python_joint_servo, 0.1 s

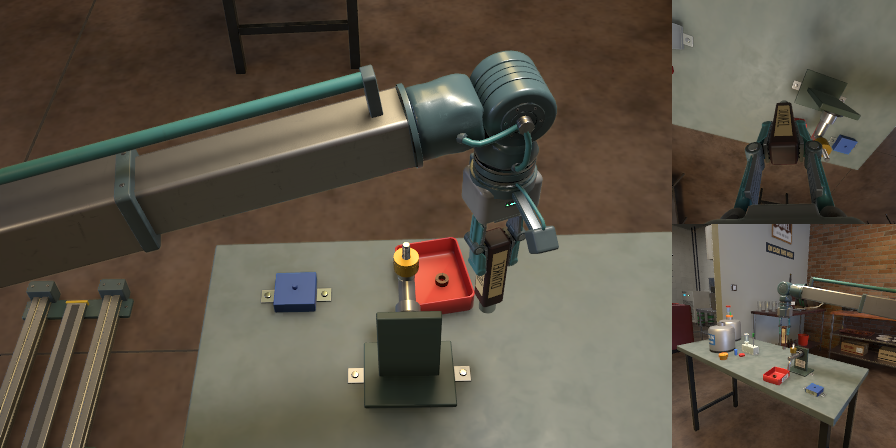R joints -38 98 247 247 0 -98 -100, 792 585 210, 0 0 -100, -66 -75 0, 27. Torso joints 595. Base. Camera 973 -19 919, -38 58 -72, 87 49 -7
arm.servo_j([-0.668, 1.711, 0.247, 0.247, -0.001, -1.710, -1.750])
arm.gripper.move(0.027)
torso.move(0.595)
base.move(0.000, 0.000, 0.000)

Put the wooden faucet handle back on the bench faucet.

arm.servo_j([-0.698, 1.772, 0.234, 0.235, 0.000, -1.770, -2.278])
arm.gripper.move(0.000)
